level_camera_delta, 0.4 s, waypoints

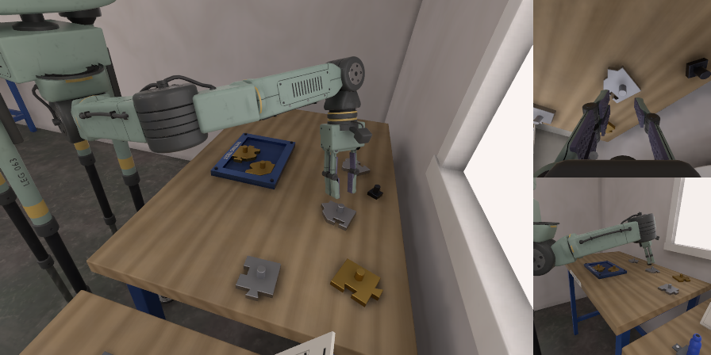R 194 383 519, 11 93 -34, 94 1 33, 40. Base. Camera 461, 3 57 82, 100 -5 0

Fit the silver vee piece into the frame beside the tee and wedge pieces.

R505534488500500499500 B500500500
